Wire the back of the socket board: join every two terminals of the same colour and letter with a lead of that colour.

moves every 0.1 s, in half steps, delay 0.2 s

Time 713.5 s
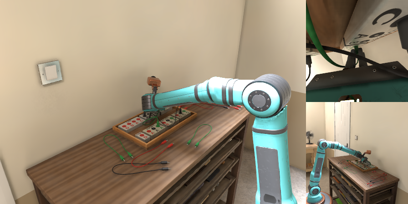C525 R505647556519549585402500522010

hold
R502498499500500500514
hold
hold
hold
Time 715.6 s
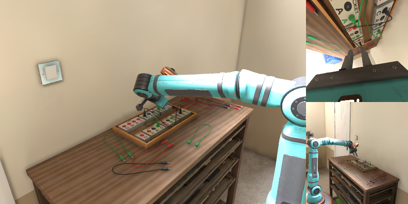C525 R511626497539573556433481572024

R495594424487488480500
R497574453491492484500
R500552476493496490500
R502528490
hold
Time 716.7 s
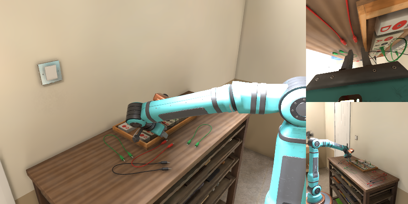C525 R510648479548572551427499569024

R500546500511500486500
R502540499510500489500
R502528499508500492500
R503518501
R503520501
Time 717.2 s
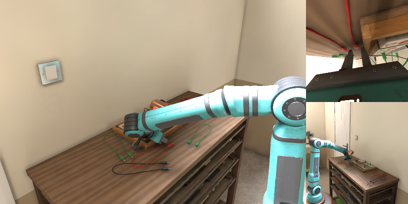C525 R510654478553564556427499569024

R503520501498500496500
hold
hold
R503520501496500495476
hold
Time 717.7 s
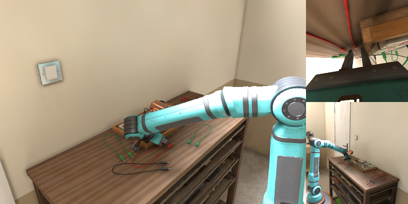C525 R510654479552563557428498569024

hold
hold
R510516493
R510504493498502505500
R511486495497506519500
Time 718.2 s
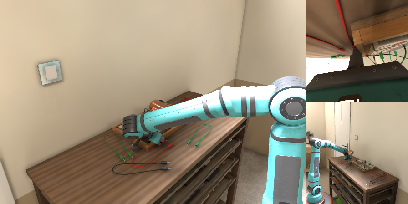C525 R508654480552563557428498569000

R510466498494516542500
R506448504493526564500
R502444510490534578500
R501448513490540583500
R500452515488542584500
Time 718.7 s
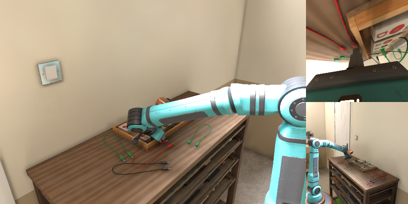C525 R509650479540577550438483576000

R497454514488546582500
R499454513488548582500
R498456512485550581500
R498456510484550579500
R497454508483552577500
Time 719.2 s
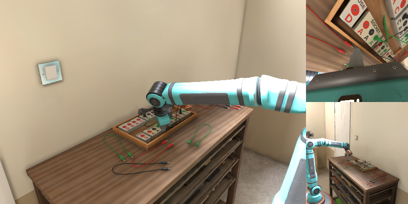C525 R509641482501593536483465592000

R494452507483552575500
R496450506482552573500
R494446502481546567500
R496446500484538557500
R494460496489526540500
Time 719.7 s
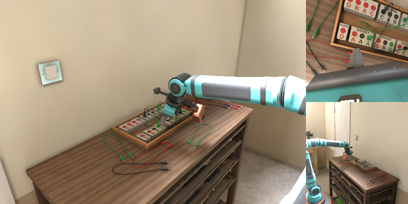C525 R508630484458585531539486591000

R496478495493514525500
R496492495497506512500
hold
hold
R501498497
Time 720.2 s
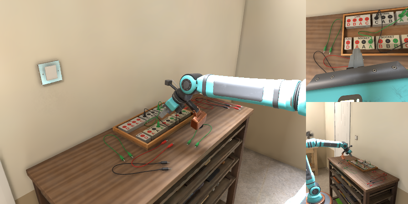C525 R506625484446578532552500586000

hold
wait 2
R518488490502498499524
R536478482506492498500
R568466470514476487500
R592464466522456475500
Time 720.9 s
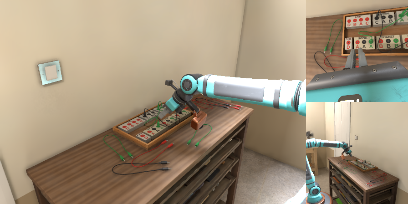C525 R508624483446578532550499586024

R599472468524438465500
R595484472521428463500
R584502478516424461500
R578514484510422463500
R571528487505418465500
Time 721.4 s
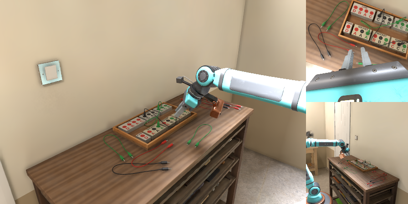C525 R529620476453586521502478597024

R565538489500416470500
R558550492494414476500
R552558495488414481500
R548566494480416489500
R546576495475420493500
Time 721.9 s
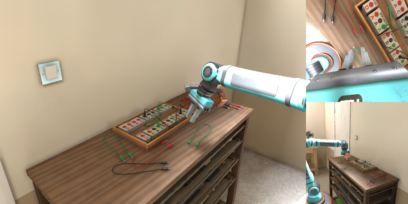C525 R542629475466594493441484579024

R542582497471434498500
R538582497471452499500
R525568498478472499500
R515548495486486497500
R507526497
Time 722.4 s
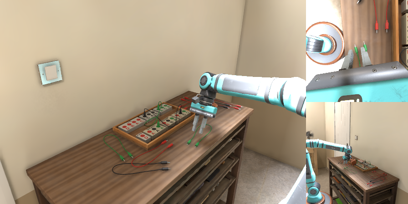C525 R549646474475590463415498552024

hold
R502500499499500498500
hold
hold
hold
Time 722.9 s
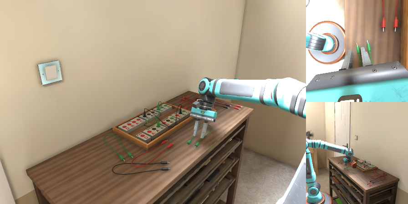C525 R550648474477589461414500551024

R499512498
R500528500
R500542500
R500548500
R500540500
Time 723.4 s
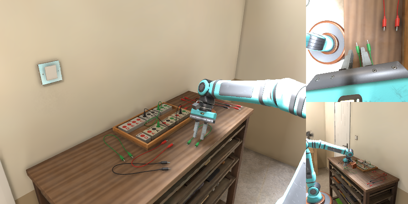C525 R549652474477589461414500551024

R499530498
hold
hold
hold
R502498499
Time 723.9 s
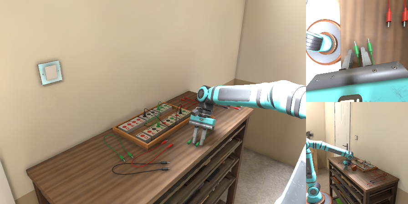C525 R549658474477589461414500551024

hold
hold
R500498500498500501476
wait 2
R501498497
R501488497505500502500
R500468500509500507500
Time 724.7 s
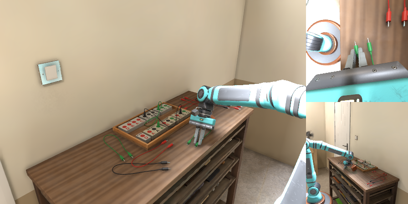C525 R549658475477589460414500551010

R500440511521494517500
R501410523535488531500
R500396535551478541500
R500396539560472548500
R498408545565468548500
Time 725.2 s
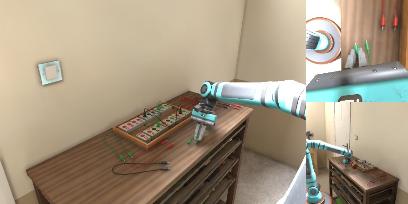C525 R549648477468590471413484546010

R497420549569466544500
R498430555571466539500
R500440561575468533500
R501450567577468527500
R500460576581468521500
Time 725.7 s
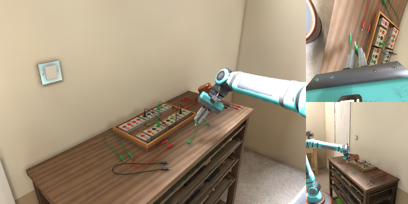C525 R549630487443582502418443506010

R501470582583470514500
R500480590584472507500
R503488597585476500500
R502494604584480492500
R502494615583484486500
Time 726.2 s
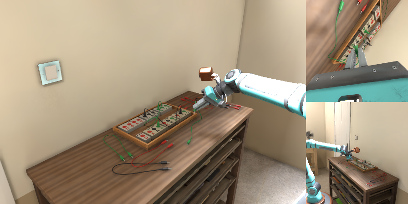C525 R548623507429562534431449448010

R502492626580488478500
R506488628568492477500
R507488621550498480500
R506494598529500487500
R504502564515502494500
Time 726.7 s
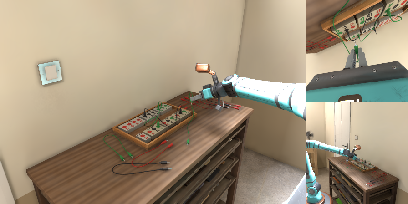C525 R549621532432547557433493426010

R502508534
hold
hold
hold
hold
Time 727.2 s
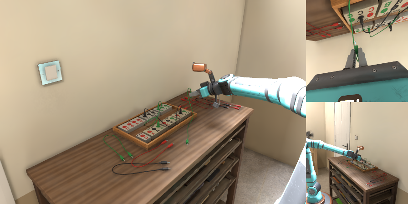C525 R549622541434545560432500426010

hold
hold
R498498496
hold
hold
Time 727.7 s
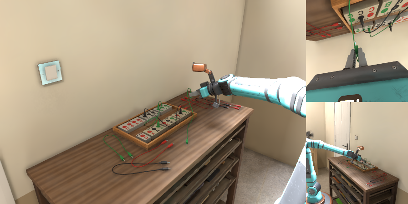C525 R549622541434545560432500426010

hold
hold
hold
hold
hold
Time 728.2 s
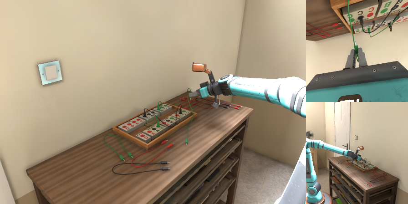C525 R549622541434545560433500426010

hold
hold
hold
hold
hold
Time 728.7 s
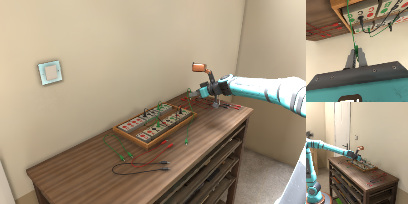C525 R549622541434545560433500426010

hold
hold
hold
hold
hold
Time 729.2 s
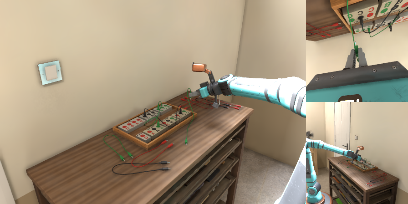C525 R549622541434545560433500426010

R490504507
R479512518
R465530530
R460548537
R467570530
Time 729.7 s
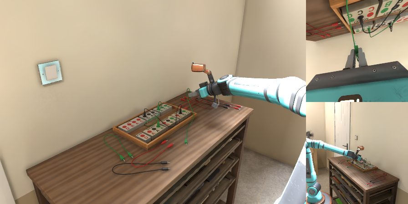C525 R547623543434545560433500426010

R479582518
R493574505
R499558498
R501538497499502498500
R501526497
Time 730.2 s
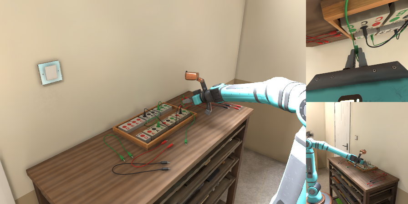C525 R541639548434545560433500426010

R501518497
R501516497
R499518498
R499520498
R499524498
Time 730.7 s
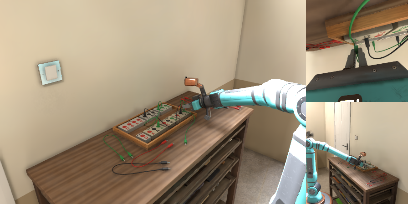C525 R542644548435545561432500427010

R500526500
R499526498
hold
R499514498
R500508500
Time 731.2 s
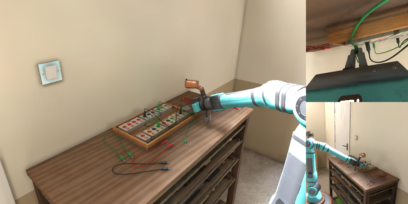C525 R542646548434543561432500427010

R500504500
R500502500
hold
hold
hold
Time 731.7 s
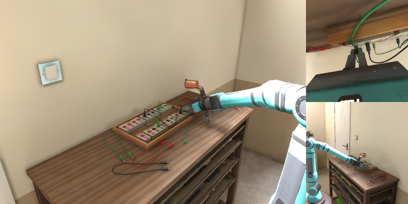C525 R542646548435545561432500427010

hold
hold
hold
hold
hold
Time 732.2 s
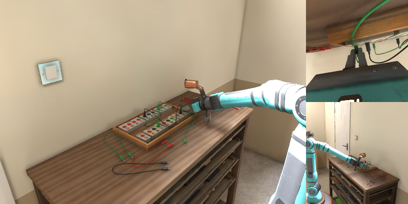C525 R542646548435545561432500427010

hold
hold
hold
hold
hold
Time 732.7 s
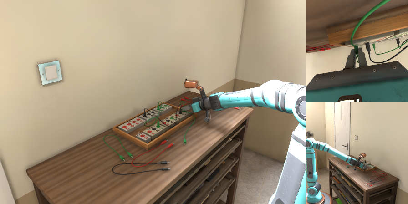C525 R542646548435545561432500427010

hold
hold
hold
hold
hold
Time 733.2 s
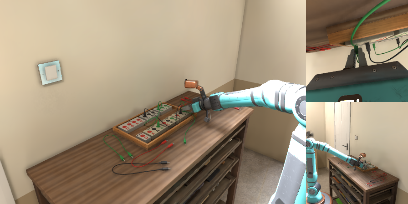C525 R542646548435545561432500427010

hold
hold
hold
hold
hold
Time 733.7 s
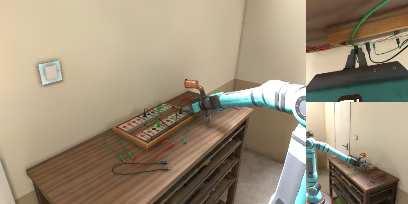C525 R542646548435545561432500427010

hold
R499500498
R499490498
R502476499500498500500
R506454499500490500500
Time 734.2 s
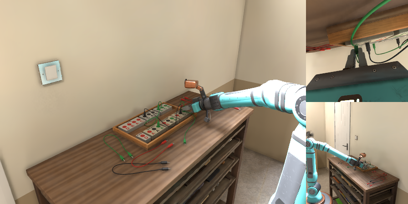C525 R541646548435546561432500427010

R512432502501476502500
R517426504501454502500
R519432505503432503500
R520442506502416504500
R524446505500410504500
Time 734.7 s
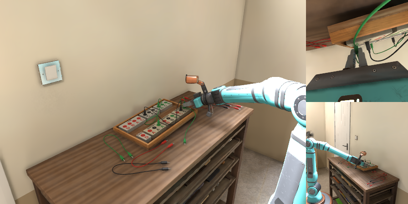C525 R542638548426547548446500416010

R527446506500410504500
R531446506498412505500
R532446508498424505500
R533450510500438504500
R528456505500460504500
